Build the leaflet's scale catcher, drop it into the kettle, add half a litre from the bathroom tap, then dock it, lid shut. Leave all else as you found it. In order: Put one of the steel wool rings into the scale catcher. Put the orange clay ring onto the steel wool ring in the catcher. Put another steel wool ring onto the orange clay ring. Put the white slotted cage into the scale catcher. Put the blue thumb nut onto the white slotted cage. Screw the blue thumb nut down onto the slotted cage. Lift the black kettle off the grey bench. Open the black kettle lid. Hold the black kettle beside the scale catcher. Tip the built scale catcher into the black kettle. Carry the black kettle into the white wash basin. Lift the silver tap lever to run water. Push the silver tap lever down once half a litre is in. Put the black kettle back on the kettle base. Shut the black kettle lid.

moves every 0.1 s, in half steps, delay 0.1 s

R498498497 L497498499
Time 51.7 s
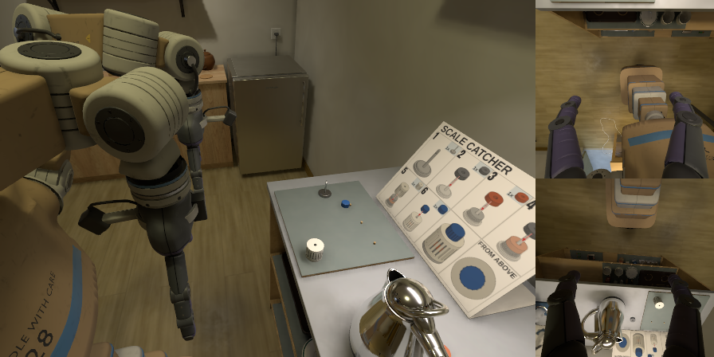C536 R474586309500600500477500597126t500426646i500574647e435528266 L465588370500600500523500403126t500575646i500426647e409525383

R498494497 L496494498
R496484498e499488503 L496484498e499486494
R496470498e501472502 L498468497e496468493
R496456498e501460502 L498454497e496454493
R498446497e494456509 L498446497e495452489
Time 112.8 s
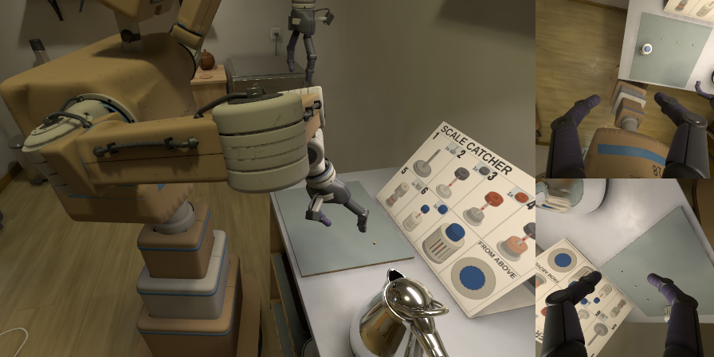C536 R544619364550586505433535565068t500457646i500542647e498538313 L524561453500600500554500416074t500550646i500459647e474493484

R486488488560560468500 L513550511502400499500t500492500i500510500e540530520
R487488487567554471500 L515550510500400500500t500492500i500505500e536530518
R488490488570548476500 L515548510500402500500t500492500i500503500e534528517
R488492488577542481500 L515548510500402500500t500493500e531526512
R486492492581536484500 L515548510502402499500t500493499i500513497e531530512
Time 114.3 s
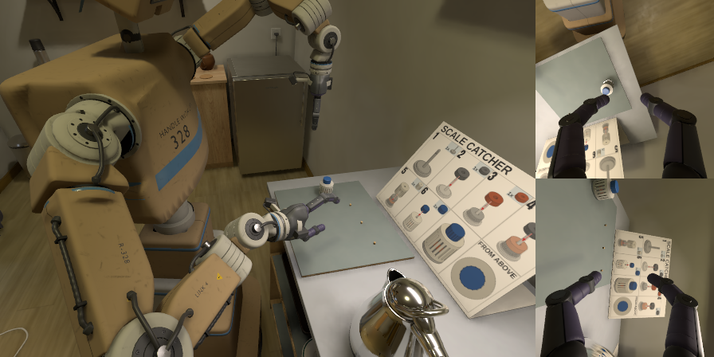C536 R536623378577530556540409495068t500457646i500542647e466592285 L538599452500600501498499600045t500531646i500470647e498517487

R488542584590514564500 L518540475499402498500e524534469
R489542586588514568500 L518538472500402500500e521536466
R490542583585512570500 L517536471499402498500e519534463
R490542583580510571500 L516536469499402498500e517534462
R491544585564504559500 L517536466499400498500
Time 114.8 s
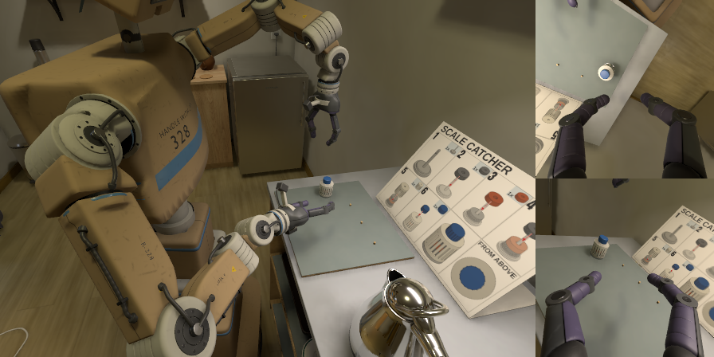C536 R534634400568525569574474438068t500457646i500542647e468606299 L544610445499600500422499563045t500531646i500470647e503526479

R495540585543496540500 L517536466500400500500
R510536583522490517500e525522572 L518536468499402498500
R527532579509488504500e536510579 L516536469501404497500
R543526579502492499500e540504586 L513540476501420497500
R548522576 L509544480499442498500
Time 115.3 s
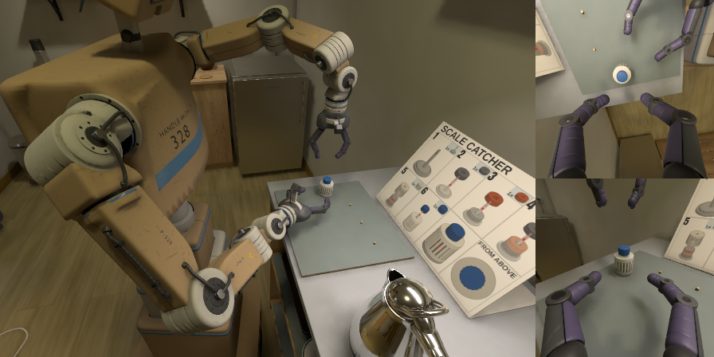C536 R539644421559520578580501440068t500457646i500542647e474611319 L549620437499600501401500485045t500531646i500470647e506538468

R544516565 L504548488499470498500
R534512549497500499500 L500548496499488498500
R524506532 L497532499
R517502525 L496514500
R509500515
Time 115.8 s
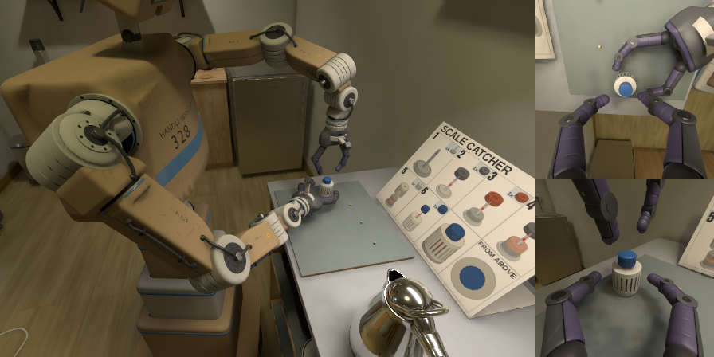C536 R548647433559520578580500440068t500457646i500542647e478611334 L550630435500600500404500471045t500531646i500470647e507545466

R504500507
hold
hold
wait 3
L494496501
hold
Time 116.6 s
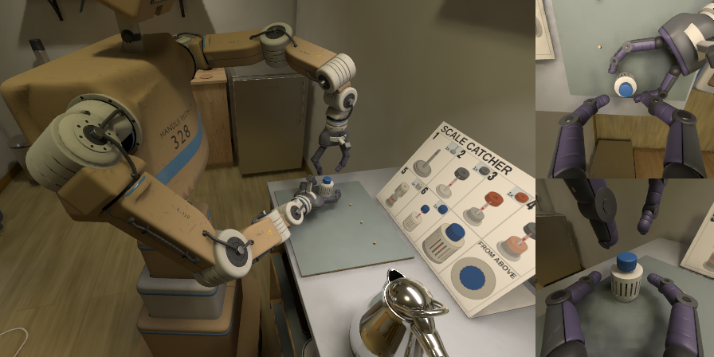C536 R548648434559521578580500440068t500457646i500542647e478611336 L549630435500600500404500471045t500531646i500470647e507545466

R499496498 L494496501
hold
hold
Rt500501500i500499500 L496500500t500499500i500501500
R496498498t500505500i500495500 L495516499t500496500i500505500
R497498495 L495532499
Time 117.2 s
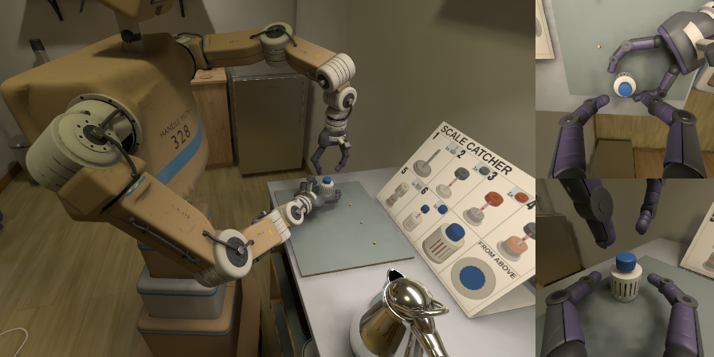C536 R548648434559521578580500440065t500459646i500541647e478611335 L549631435500600500404500471043t500530646i500471647e507546466

R497498495t500505500i500495500 L496538500t500496500i500505500
R496496498t500505500i500495500 L496532500500500500500t500496500i500505500
Rt500505500i500495500 L496520500t500496500i500505500
Rt500505500i500495500 L496508500t500496500i500505500
Rt500505500i500495500 Lt500496500i500505500
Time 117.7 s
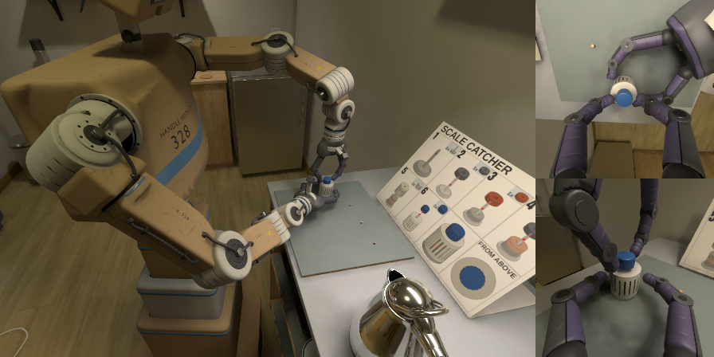C536 R548648433559521578580500440050t500467646i500533647e478611335 L549638435500600500404500471028t500523646i500478647e508551465

Rt500505500i500495500 L496498500t500496500i500505500
Rt500505500i500495500 Lt500496500i500505500
Rt500505500i500495500 Lt500496501i500499500
Rt500501500i500499500 Lt500499500i500502499
Rt500506498i500490497 Lt500495498i500512496
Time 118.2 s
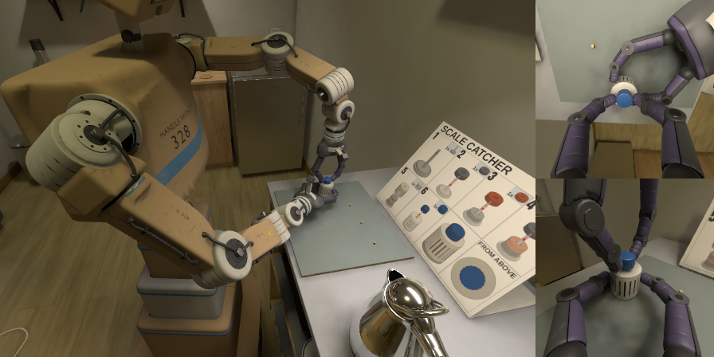C536 R548648433559521578580500440041t500472646i500529647e478611335 L549638435500600500404500472022t500519646i500480647e508551466

Rt500512496i500481494 L497498502t500489495i500522491
Rt500517494i500475491 Lt500485494i500526489
Rt500516495i500476492 Lt500482492i500527487
Rt500516495i500476492 L496498500t500479490i500531484
L495498499t500478489i500532483
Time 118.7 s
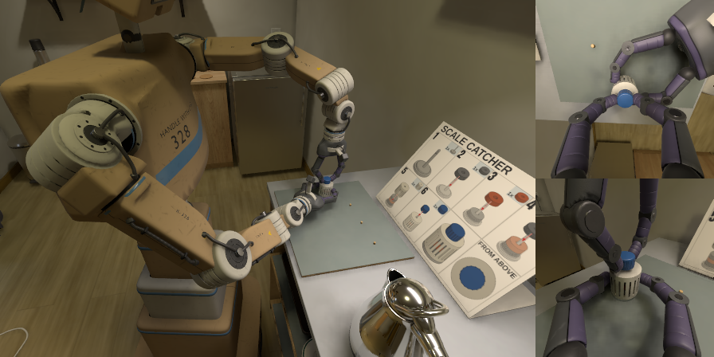C536 R548648433559521578580500440037t500473645i500527646e478611335 L549638435500600500404500471018t500518645i500484646e508551466

L495500499t500478490i500533483
L493502500500508500500
L494500501500550500500
L496500500500596500500e500482493
L496500500500622500500
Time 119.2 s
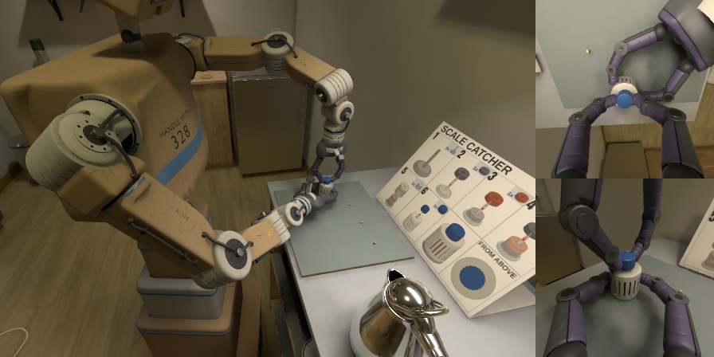C536 R548648433559521578580500440037t500473645i500527646e478611335 L549639434500600500400500504017t500518645i500484646e508549465

L494500501500624500500
L494500501500626500500e495496491
L497500502500626500500
L497500502500624500500e499510494
L496500500500624500500
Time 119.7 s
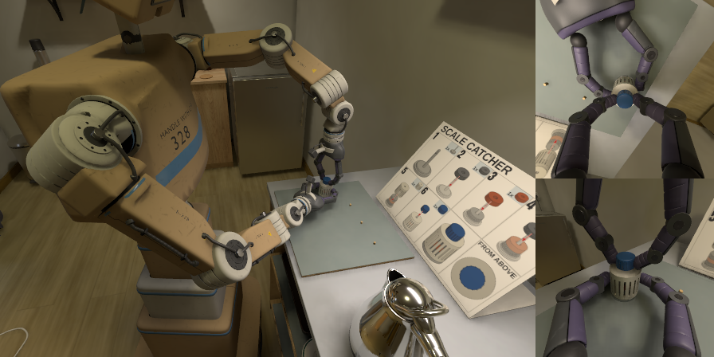C536 R548648433559521578580500440037t500473645i500527646e478612335 L549639434500600500459500591017t500518645i500484646e507546465

L496500500500626500500e501510495
L494500501500628500500
L495500503500624500500e500510496
Re507500500 L495500503502628499500
L497500502502624499500e501508495
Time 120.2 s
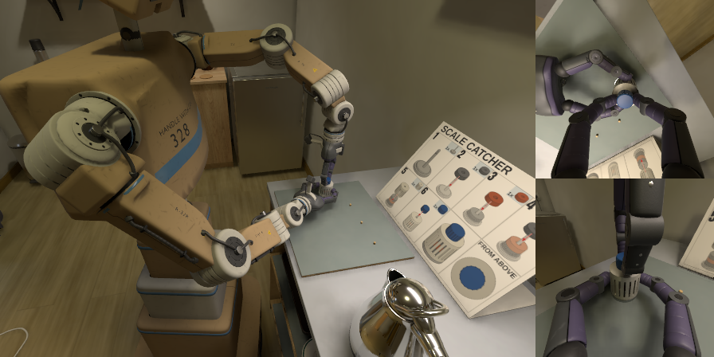C536 R548648433559521578580500440037t500473645i500527646e478610335 L549639434500600499563501578017t500518645i500484646e507546465

L496500500500628500500e500508493
L497500502500624500500e499508494
R498496501 L497500502500626500500e501506495
L496500500500624500500e500502493
L496500500500624500500e500506493
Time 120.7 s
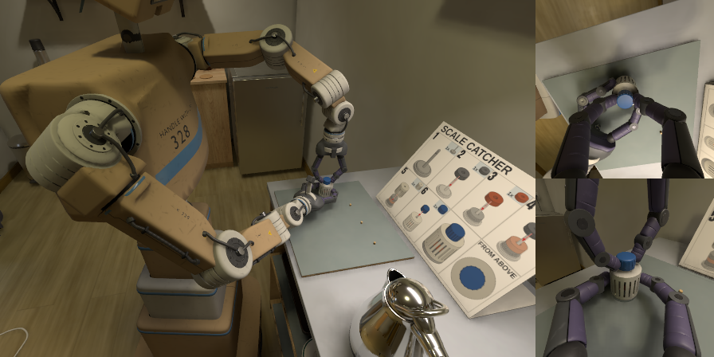C536 R548648433559521578580500440037t500473645i500527646e479611335 L549639435499600500597501477017t500518645i500484646e507546465

L496500500499624498500e502506499
L496500500499626498500e498506497
L496500500499628498500e497504495
L496500500500624500500e501504495
L497500502500624500500e501506495
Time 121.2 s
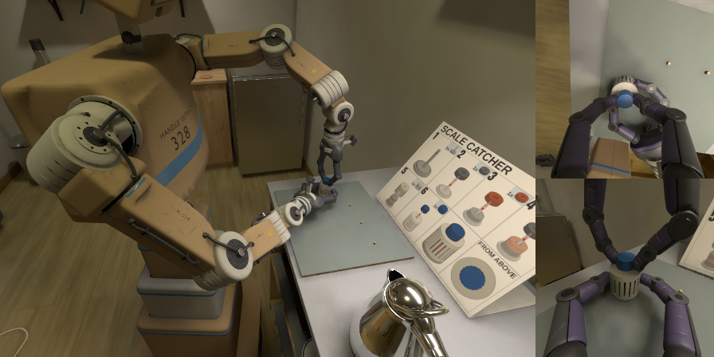C536 R548648433559521578580500440037t500473645i500527646e479611334 L549639434500600500523500403017t500518645i500484646e507546465

L496500500500626500500
L496500500499628498500e498494497
L494500501499618498500
L495500503500578500500
L497498502500530500500
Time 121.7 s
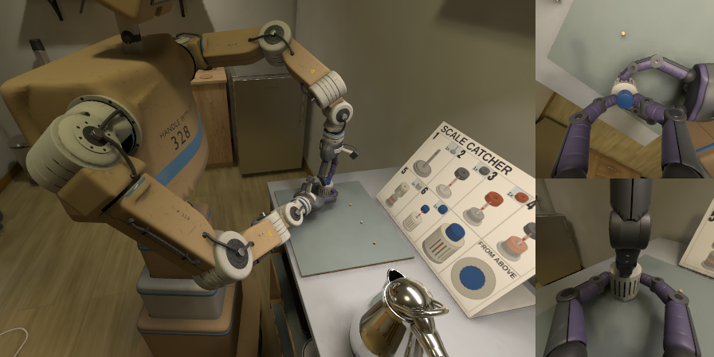C536 R548648433559521578580500440037t500473645i500527646e479611334 L549639435500600500432500427017t500518645i500484646e507543464

L496500500
L496500500498500501500
hold
hold
L496496500t500483493i500525489
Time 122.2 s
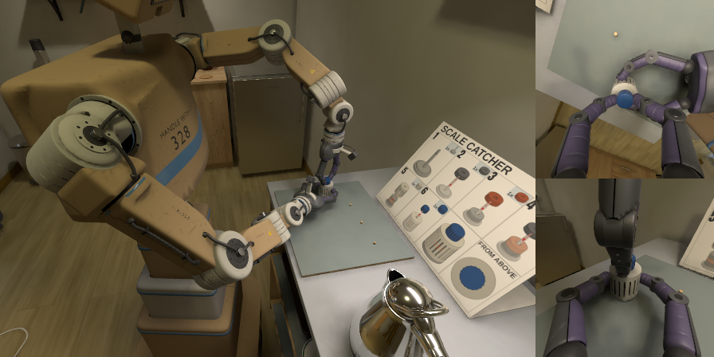C536 R548648433559521578580500440037t500473645i500527646e479611334 L549639435500600500430500429017t500518645i500484646e507543464

L496492500t500494498i500509497
L496492500t500501500i500499500
L496494500500492500500t500503500i500497500
L496494500500450500500t500504500i500497500
L496496500500404500500
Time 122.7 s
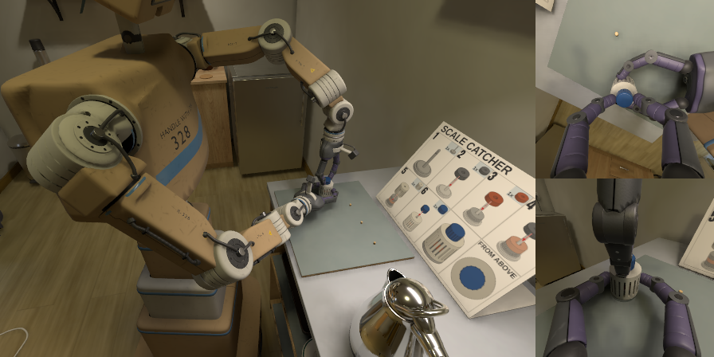C536 R548648433559521578580500440037t500473645i500527646e479611334 L549638434500600500439500421025t500521645i500479647e507543465

L497498502500378500500t500501500
L497498502500376500500i500500499
L496498500501376502500i500499500
L496498500501376502500t500501500i500498500
L496496500501374502500
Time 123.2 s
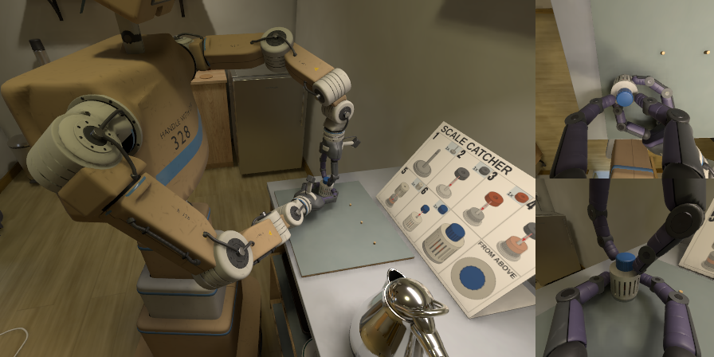C536 R548648433559521578580500440037t500473645i500527646e479611335 L549638434499600500543500410027t500522645i500478646e508549466

L497496502502376499500e503514493
L497498502502374499500e498506492
L497498502502374499500t500501500e499502491
L496498500500376500500e500502493
L496498500500374500500
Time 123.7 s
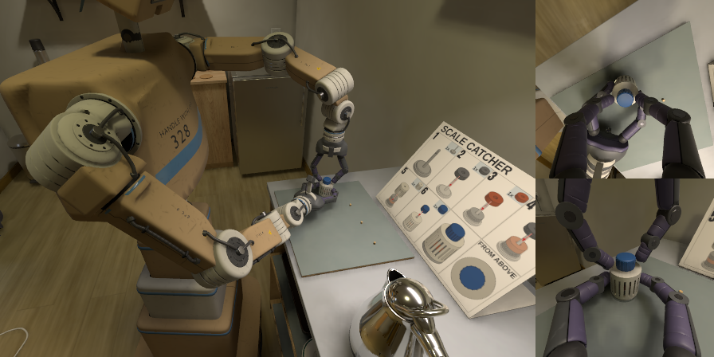C536 R548648433559521578580500440037t500473645i500527646e478611335 L549638435500600500600500497030t500524645i500477646e508551466

L496496500500374500500e500504493
L494498501500374500500e500500496
L496496500500372500500e500496493
L497498502500372500500e502502492
L497496502500376500500e500502493
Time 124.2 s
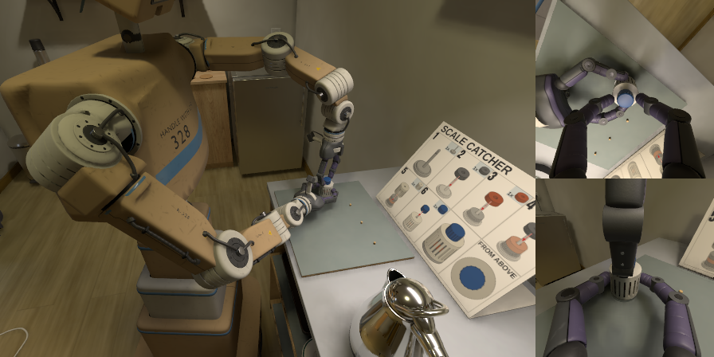C536 R548648433559521578580500440037t500473645i500527646e479611335 L549638435500600500545500589030t500524645i500477646e508551465

L496498500498376501500
L496496500498376501500e500508496
L494498501500376500500e500502496
L496496500500374500500e497498495
L496498500500376500500e499504494
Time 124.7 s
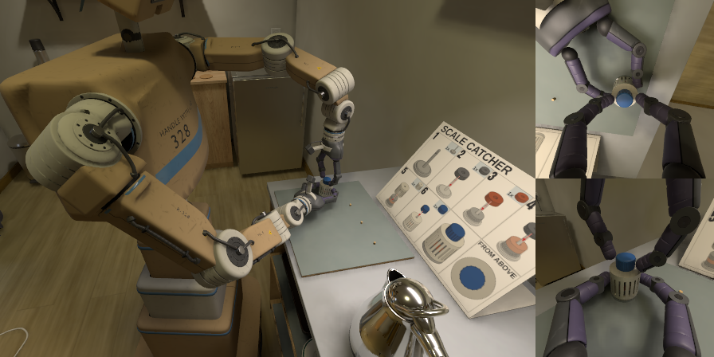C536 R548648433559521578580500440037t500473645i500527646e478610335 L549638434500600500441500580030t500524645i500477646e508551466

L497498502500376500500e499502494
L497498502500374500500e500504496
L496496500500374500500
L496498500500382500500e502514492
L496498500500422500500
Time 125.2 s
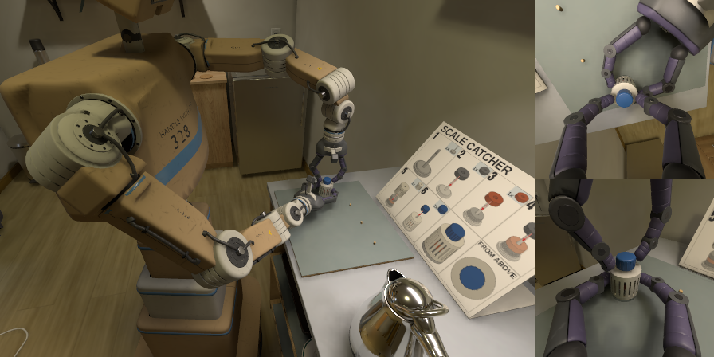C536 R548648433559521578580500440037t500473645i500527646e479611335 L549638434500600500401500486030t500524645i500477646e508553465

L496496500500468500500
hold
hold
Lt500496500i500505500
hold
hold
